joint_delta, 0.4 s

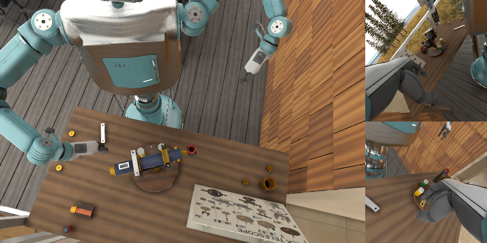R joints 74 55 -84 102 109 -61 -59, 406 -183 204, -2 1 -100, -10 99 1, 32, tips 15 23 124, 24 70 125, 7 70 125. L joints 67 140 -85 129 138 -50 -73, 172 460 305, 0 0 -100, -77 64 0, 33, tips 15 -14 124, 15 -80 125, 6 -44 74. Torso joints 401. Base. Camera 640 125 1122, -34 6 -94, 10 99 2

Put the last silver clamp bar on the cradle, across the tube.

R399611463590453605449499t500500500i500500499m500500500 L500500500500500500500501t500500500i500500500m500500500
